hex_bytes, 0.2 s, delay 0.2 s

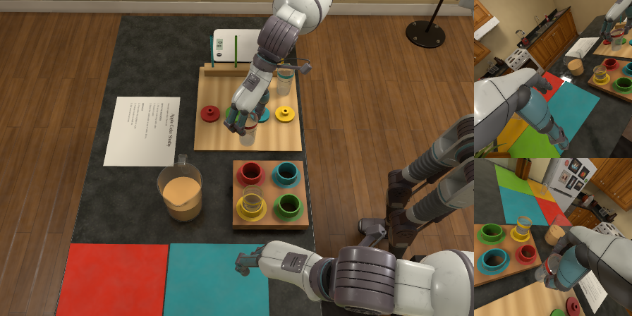R 41 955 731, 0 100 0, -71 0 -71, 47, tips 21 24 153, 29 92 154, 6 91 154. L 93 829 252, 1 100 0, 90 0 -43, 119, tips 21 14 152, 30 -130 154, 6 -130 154. Base. Camera 1125, 1 84 54, 100 -1 0

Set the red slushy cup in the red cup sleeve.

95F9117EE800800800BA6800800800800800800800800800800800800800800800000800800800800800800800800800800800800
